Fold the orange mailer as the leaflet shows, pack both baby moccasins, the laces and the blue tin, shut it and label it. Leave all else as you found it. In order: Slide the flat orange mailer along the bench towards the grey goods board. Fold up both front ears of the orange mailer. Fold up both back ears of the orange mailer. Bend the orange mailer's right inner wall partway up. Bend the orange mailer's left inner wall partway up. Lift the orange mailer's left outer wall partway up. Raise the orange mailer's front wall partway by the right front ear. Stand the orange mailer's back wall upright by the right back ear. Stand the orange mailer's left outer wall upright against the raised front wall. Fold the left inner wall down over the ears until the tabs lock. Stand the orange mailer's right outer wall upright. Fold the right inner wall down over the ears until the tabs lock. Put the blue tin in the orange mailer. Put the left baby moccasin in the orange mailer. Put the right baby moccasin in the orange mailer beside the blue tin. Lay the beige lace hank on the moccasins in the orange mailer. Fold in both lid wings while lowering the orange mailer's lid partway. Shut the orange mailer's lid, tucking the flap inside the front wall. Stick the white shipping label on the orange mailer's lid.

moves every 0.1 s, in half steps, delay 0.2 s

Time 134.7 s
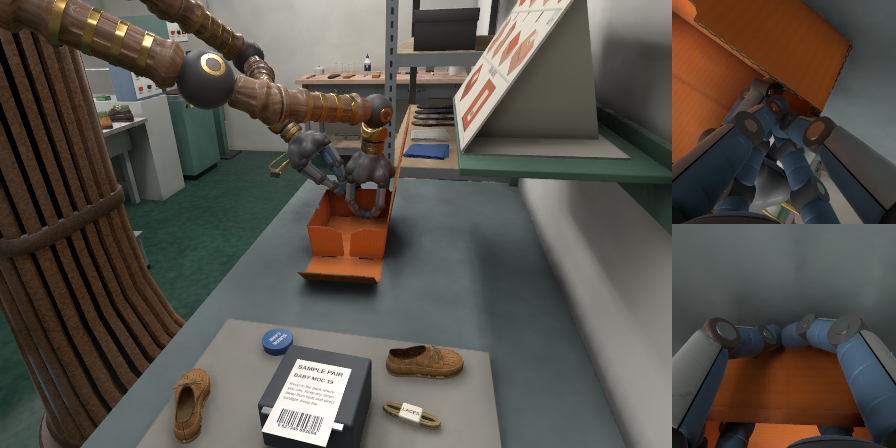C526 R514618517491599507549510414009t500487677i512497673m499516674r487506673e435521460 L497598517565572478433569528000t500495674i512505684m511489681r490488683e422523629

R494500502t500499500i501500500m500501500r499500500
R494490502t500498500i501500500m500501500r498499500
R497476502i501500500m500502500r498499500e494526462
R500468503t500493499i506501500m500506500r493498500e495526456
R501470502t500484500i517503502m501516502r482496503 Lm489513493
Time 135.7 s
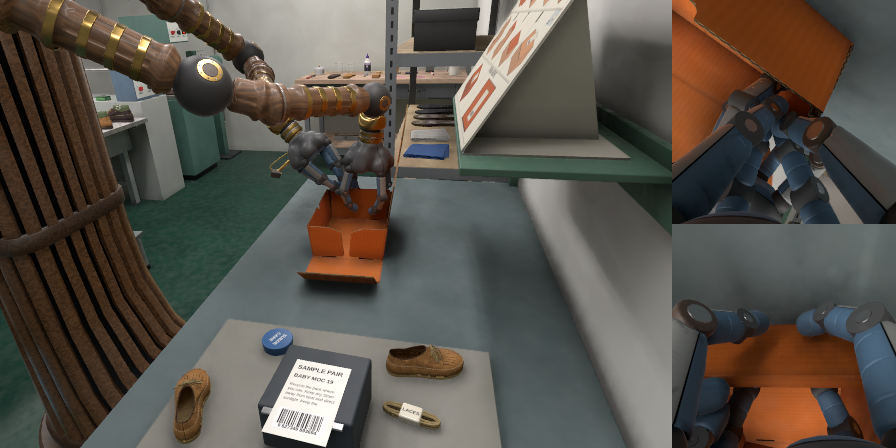C526 R514611516492599506550510414051t500467678i531499677m500538678r463502678e435523454 L498599517566572478433569528000t500494674i512504684m511488681r490487683e422523628

Rr500498501
Rm500496500r504500500 Lt500511505i494496495m489506498r507513498
Rm500499500r502502499 Lr505513496
R498506501t500504501i496500501m500501500r507503499 L516538498
R498510501r507502499 L509538496
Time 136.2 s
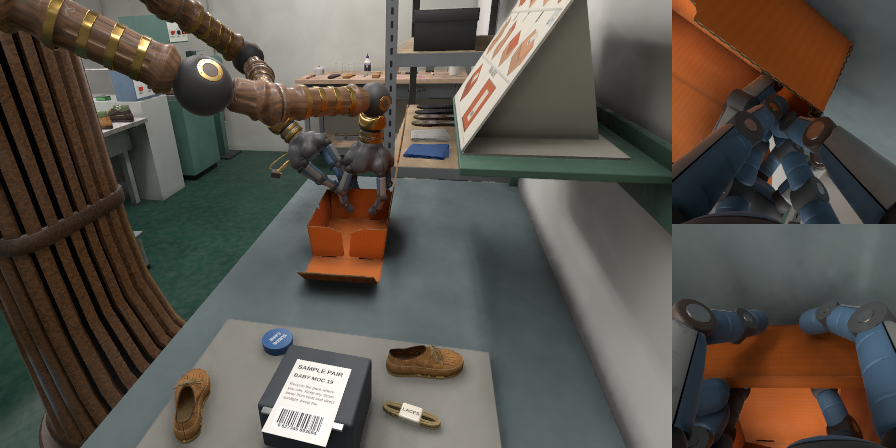C526 R514612517492599507550510414050t500466678i533500678m500536679r455497680e435523454 L498599517566572478433569528000t500494674i512504684m511488681r489487683e422523628

R497512502t500504500i495500500r506501500 L508536497
R498516501t500506500i494500500r501501500
R497520500t500506500i494500500 Lt500512506r507515497
R497524500t500505500i494500500
R499528498t500506500i494500500
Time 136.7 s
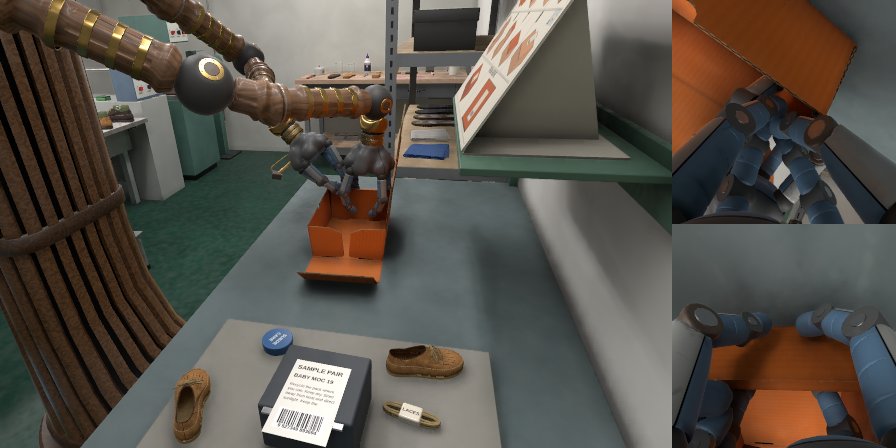C526 R514613516491599507550511414045t500472679i528500679m500537679r461500679e435522455 L499599516566572478434569528000t500494673i513503682m511487682r487485682e422524628

R499530498t500506500i494500500r500499500
Rt500506500i499500500
Rt500506500
Rt500506496i488501494m500491496r510499496
Rt500514491i476501487m500478491r523499491
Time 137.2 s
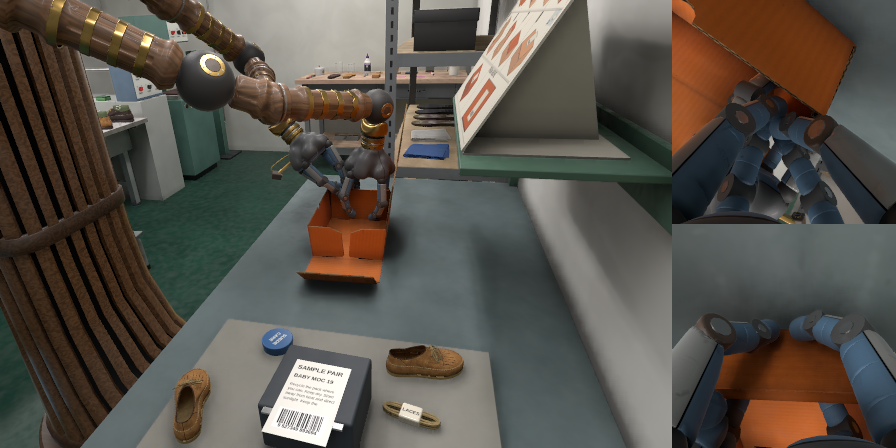C526 R514615516489599507550511414036t500481680i521499680m500537679r460501679e435521458 L499599516566572478433569528000t500493672i512504682m512488682r487484681e422523627

Rt500521485i466501478m500468483r533499483
R500518500t500521486m502469484r532497484
Rm504472485
hold
hold
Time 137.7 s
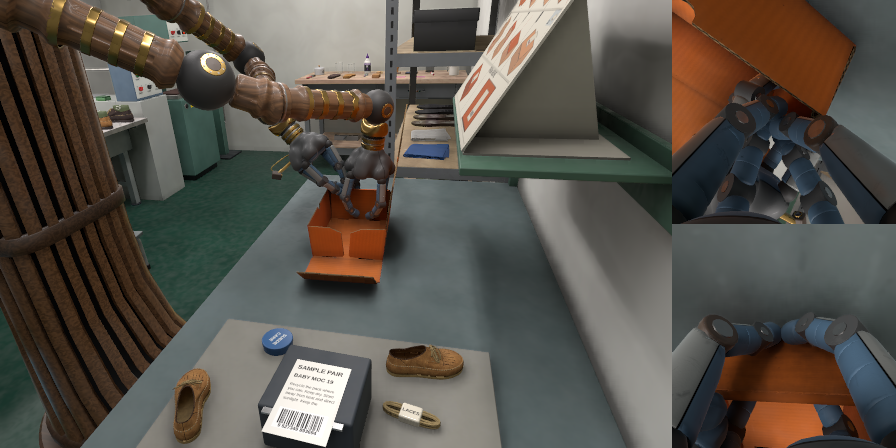C526 R514615516489599507550511414027t500484678i514495677m495530676r469507676e436521458 L499599516566572478433569528000t500493672i512504682m512488682r487484681e422523627

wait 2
R499510498 L504516499
R499504498 L500502500
Rm506478487r520492489 L500500500
R500502500i476502483m506485492r513495493
Rt500516490i476501483m505488493r511497494
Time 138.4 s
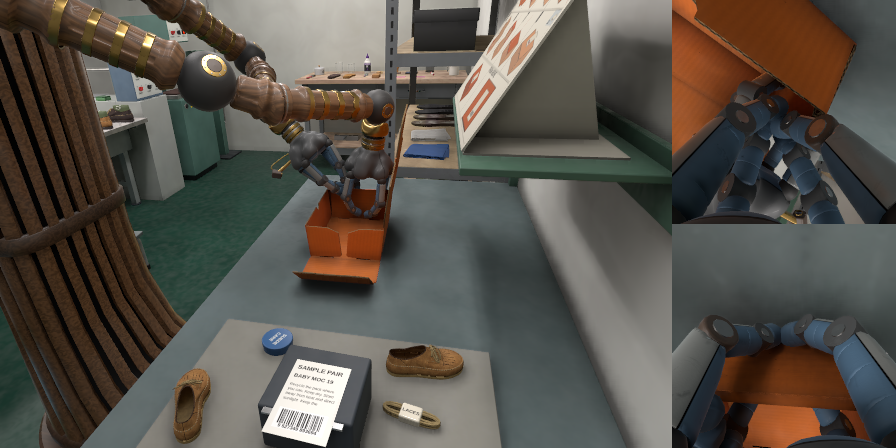C526 R513615516488599506549511414015t500487676i511497675m494522673r478506673e435521457 L498599516565573478433569528000t500495673i513505682m512489681r488486681e422523628

hold
Rm504487493
Rr511497494
hold
Rr511498494
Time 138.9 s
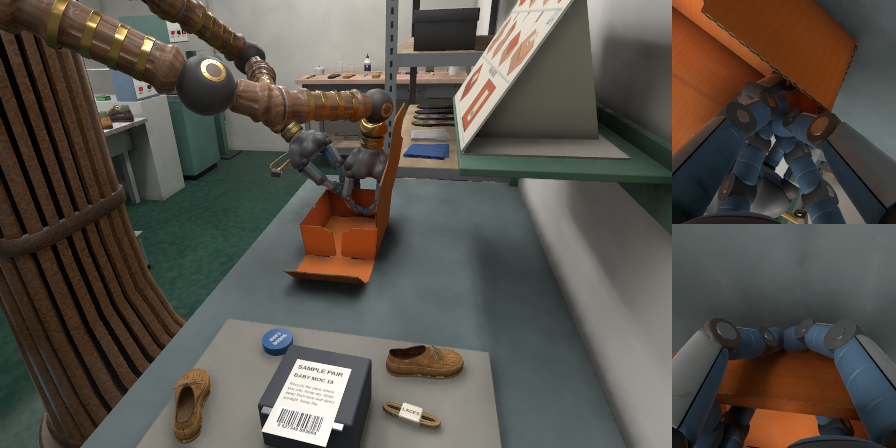C526 R513615516489599507550511414009t500490675i510499675m495518671r481505671e435523456 L498598516565572477433569528000t500497674i513506682m511490681r488488681e422523628

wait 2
R502510499 L504514502
R501512502 L504518502
R501514502r511499494 L503522500
R501516502 L503526500
R501518502 L503528500
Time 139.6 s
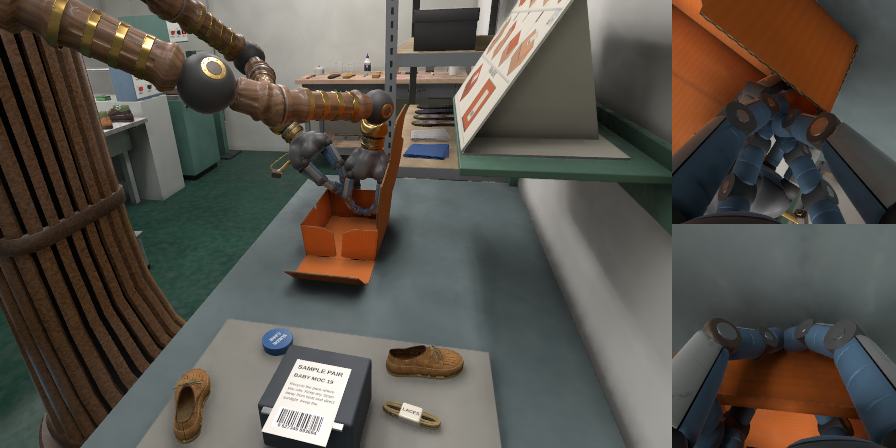C526 R513616516489599507550512414009t500490675i510500675m495518672r482506671e435522457 L498598516566572477434569528000t500496673i513506682m512490681r488488681e422523628

R501520502 L503532500
L504532499
R501520502m505485491r512494492
hold
hold
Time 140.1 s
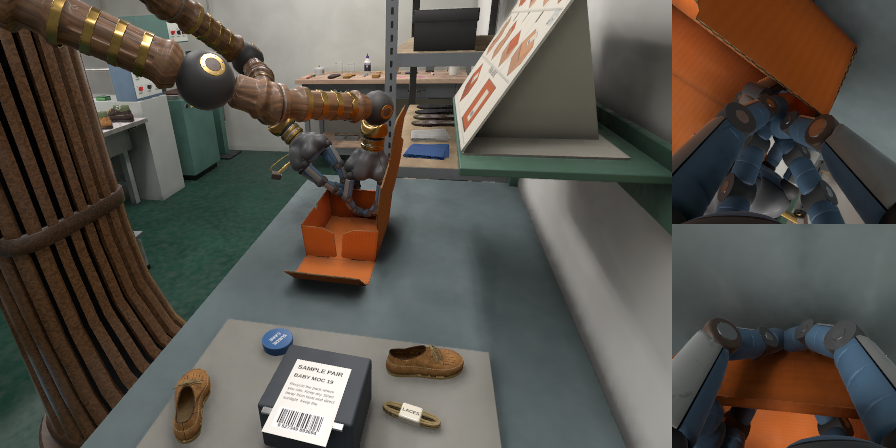C526 R514616516489599507550512414008t500490675i509500674m495518672r482506671e435521458 L498599516566572478434570528000t500494673i513505682m512489682r488486681e421524628

R501508502
R500498503t500511493i482500488m504489494r509496495
R500496503t500504498i493500496m501496498r503499498
Rt500499500i500500499m500500499r499500500
Ri501500500m500501500
Rt500499499i501500499m500501499r499500499
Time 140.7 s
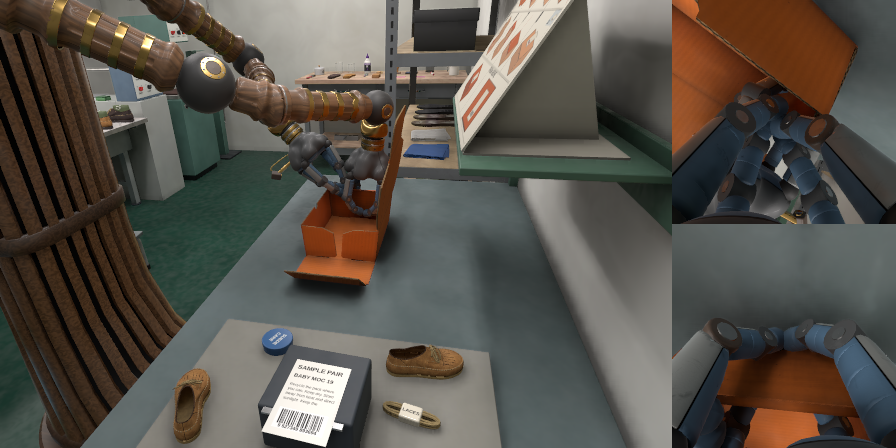C526 R514616516489599507550512414010t500490675i510500675m495519672r481506671e435522457 L498599516566572478434570528000t500494673i513504682m512488682r488486681e421524628

R500500503t500498499i501500499m501502499r498499499
Rt500492500i507500500m502508501r492498501
Rt500487501i519500503m504520505r479496506
Rt500480503i521500504m505522506r478496507
Rt500484503i517500503m504515505r485497505
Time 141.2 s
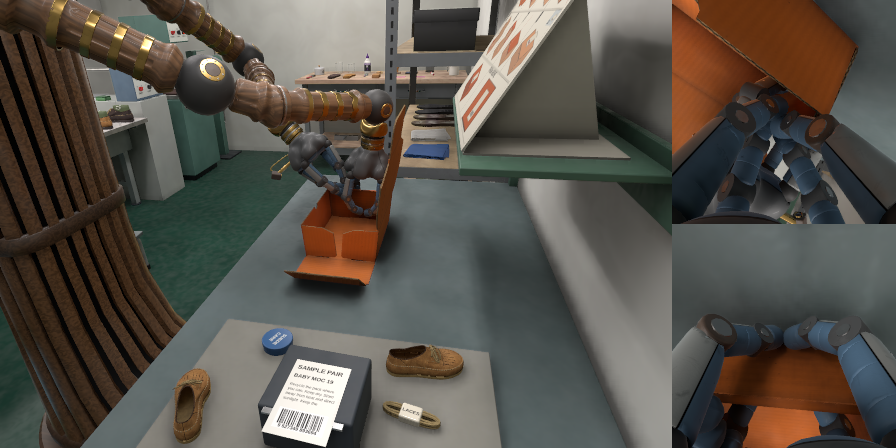C526 R514615516490599507550511414018t500485675i514500674m495523672r477505671e435523456 L498599516566571477434570528000t500494673i513504682m512488682r488486681e421524628

Rm502505502r494498502
Rt500496501i504500501m501499501r500498501
Rm500497501r502499501
Rm500496500r503499500
Ri501500500m500496500r504500500
Rr505500500
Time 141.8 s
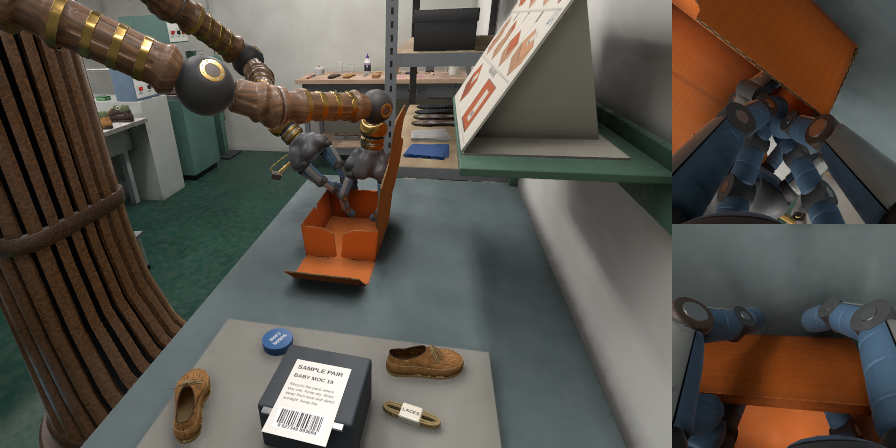C526 R514615516491599507550511414058t500463679i536500679m500541679r458500679e435523456 L498599516566571477434570528000t500494673i513504682m512488682r488486681e421524628

hold
R498496501 L506528501
R498470501497500490500 L506514501e515490497
R497438502497500485500 L501500502501502504500e518482501
R496422501498500484500 L484484505508510501500
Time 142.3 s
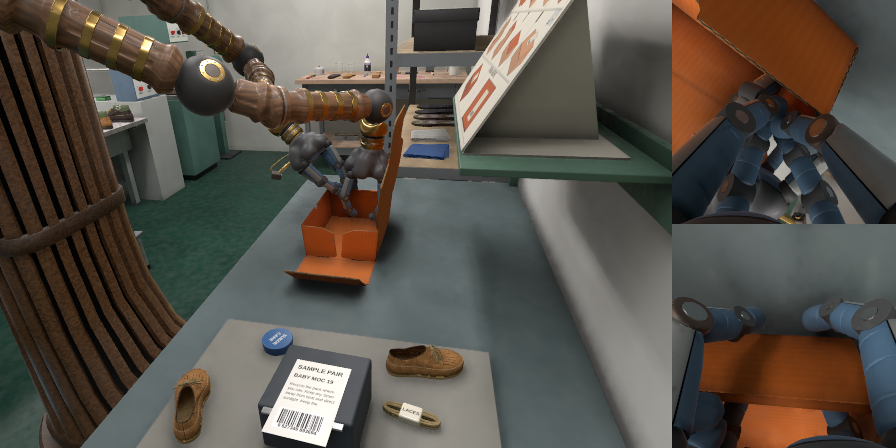C526 R514615516491599507550511414054t500463679i537500679m500537679r463500679e435523456 L498599516566571477434570528000t500495673i513505682m512488682r488487681e421524628

R495420496498500487500 L464470509516520495500
R496418498497500490500e508492474 L452460508518526491500
R494426499498500491500 L454462509517524490500
R496454498 L471478504511514495500
L490494500503506498500
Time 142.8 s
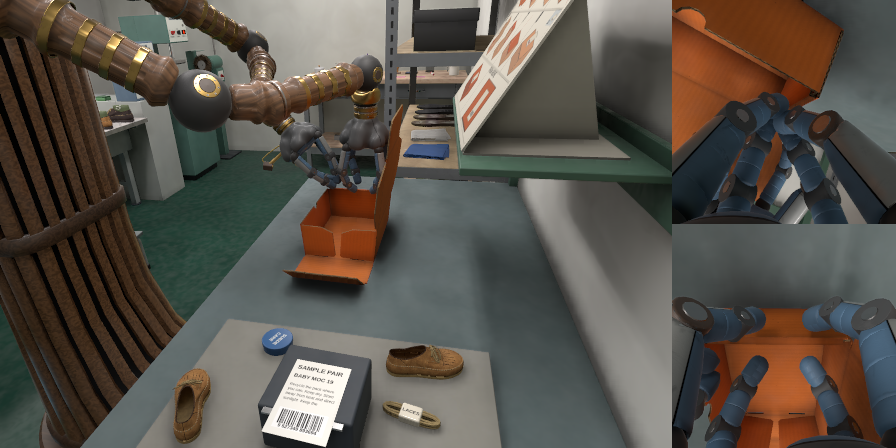C526 R514594516500600505551504414054t500463679i537500679m500537679r463500679e434528445 L492592518566571476443568545000t500499675i514506683m509489681r488493682e424515632

hold
hold
hold
Lt500507504m491504498r506507497
R495496496 L496498498
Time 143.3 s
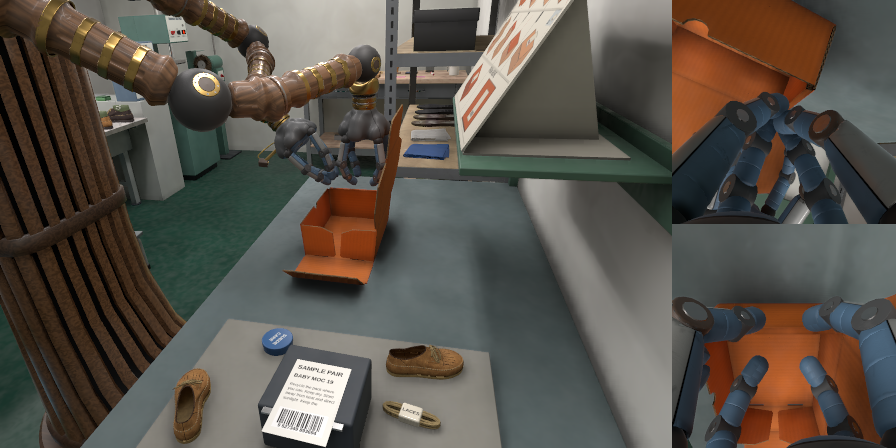C526 R514591516501600505551503414054t500463679i537500679m500537679r463500679e435527443 L490590519566571475446568550000t500499675i514506683m509489681r488493682e424511634

R495496496 L496500498t500508504
R496496498 L496500498r506506497
Lm492503498
Lt500507504i491493496m493504498r507506497
Lt500506503i490493495m493505497
Lr507505496
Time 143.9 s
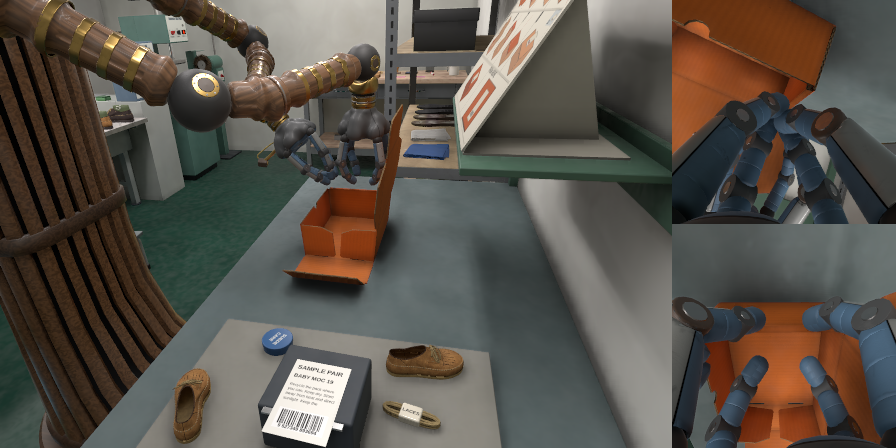C526 R514590516501600505551503414054t500463679i537500679m500537679r463500679e435527443 L489590519566571475446568550000t500500675i514507683m508489681r488494682e424511634

Li489493495r508505496
Li489493495
hold
Lt500506503i488493494m494505497r508504496
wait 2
Li487493494m494505497
R491496484503498500500t500495500i505500500m500505500r495500500
R479492458509498498500t500489500i511500500m500510500r489500500 Lt500506503r508504496
R471488437512500496500t500485500i515500500m500515500r484500500
R469488431515502497500t500483500i517500500m500517500r482500500
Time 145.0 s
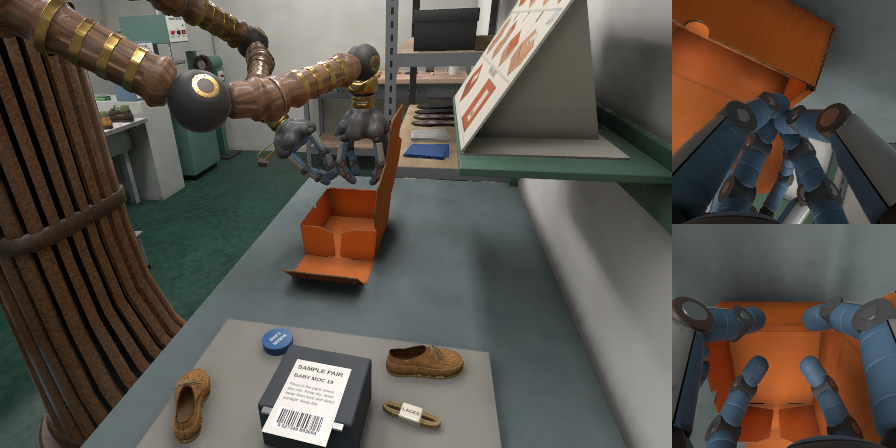C526 R513590515501600505552504415056t500462679i538500679m500538679r462500679e434528441 L489590519566571475446568550000t500501673i513507682m507489680r488494681e424511634

R469488434515500497500t500483500i518500500m500518500r482500500
R469490434515500497500t500483500i519500500m500519500r482500500e457542438 Lm494504498
R469490434516500498500t500483500i519500500m500519500r482500500e455538442 L504498495504502505500t500507503i490496494m497502498r505502496
R470488432519500499500t500484500i517500500m500517500r483500500e449540448 L515498484510508517500t500516504i500496496m497491500r495502498
R474490435520500497500e446542453 L525496474516514525500t500525505i513496497m497476503r482501500
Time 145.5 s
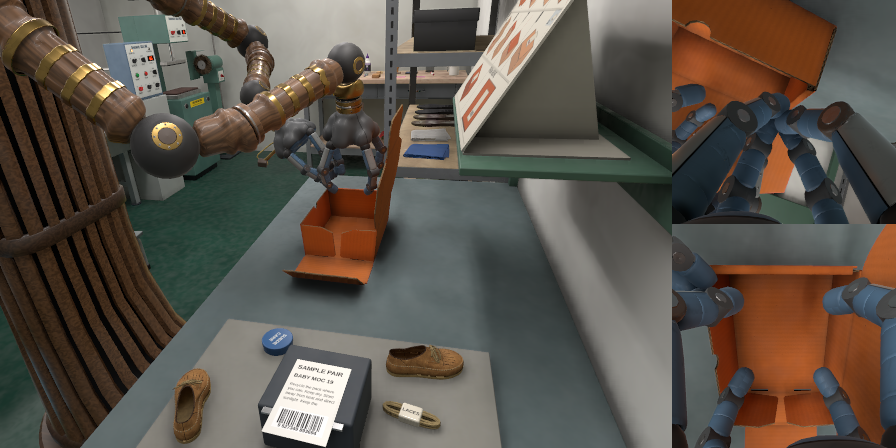C526 R505587498506598519552513416107t500436679i563500679m500563679r437500679e422543422 L489590519566571475446568550000t500502673i513507682m507490680r489494681e424511634

R478490437522500496500 L530494470517514527500t500528505i514492497m497473503r480501500
R479490441522500496500 L529492471517514527500t500520502i516495499m496482500r482502500
R478490447524500495500 L526492471517516527500t500509500i510497500m497493498
R481490450524500495500 L526492471516516528500t500504501m498500498r496502500e586414427
R482490451524500495500 L526494471516514528500t500501501e578420423
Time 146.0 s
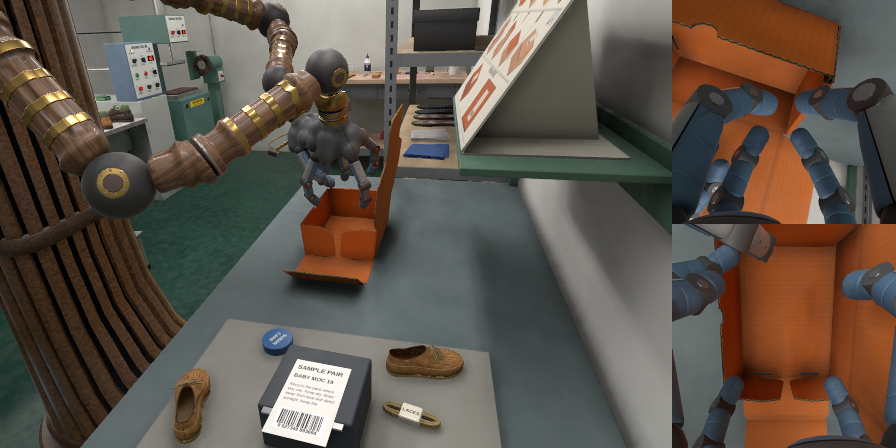C526 R499584482510592538553528420139t500420679i579500679m500579679r421500679e405556410 L495590513547586479440548564045t500531677i526501678m503466681r471496680e447493624

R483490450524500495500 L529494471517514527500t500500501r501501500
R483492450524500495500 L529494471517514527500t500499501m499502500
R483492450524500495500 L528496470516514528500r501501500
R482492451524500495500 L528504470516514528500t500499500
R482492451522500496500 L523522473515514524500t500499500e538506417
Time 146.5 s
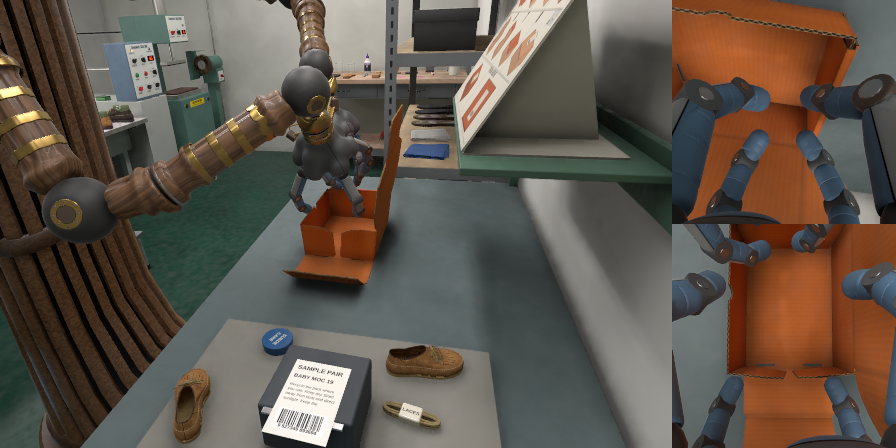C526 R495581469515580558555542428139t500420679i579500679m500579679r421500679e390564406 L503590506521597489441522578049t500534679i531500679m501466679r467499679e466473603

R482492451522500496500 L516552478511510519500e528532427
R482492451524498495500 L511578487508506511500t500499500m500501499r501501499e516558444
R483494450524500495500 L502592496t500499500e506568458
R484496447524500495500 L497586500m500501500e498566474
R481498444524498495500 L496568501499500498500e497554480
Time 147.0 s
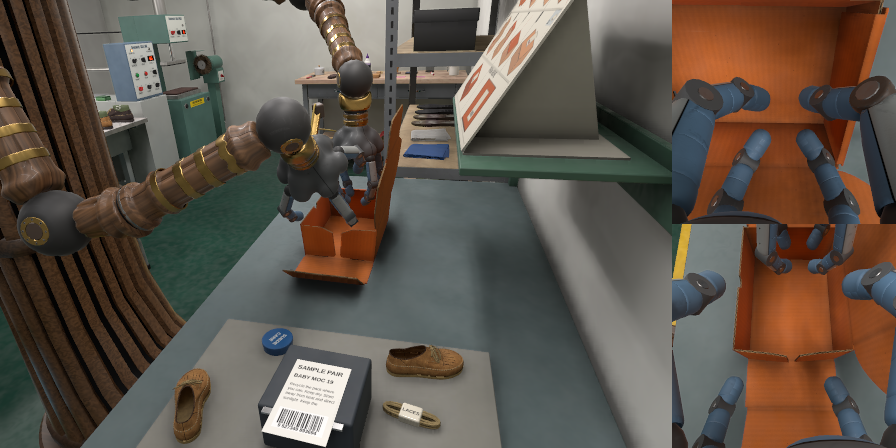C526 R490578456518564574558554439139t500420679i579500679m500579679r421500679e379569406 L508600499500600500448500585046t500533679i531500679m500467679r468499679e475477584

R483500436522500493500 L498550501e498538484
R485504432521500495500 L498538501e498530487
R487510432516500498500 L497526500e499522488
R491518434509500498500 L496520501
R497530438504500499500 L496520501500500500500i501499501r499500501
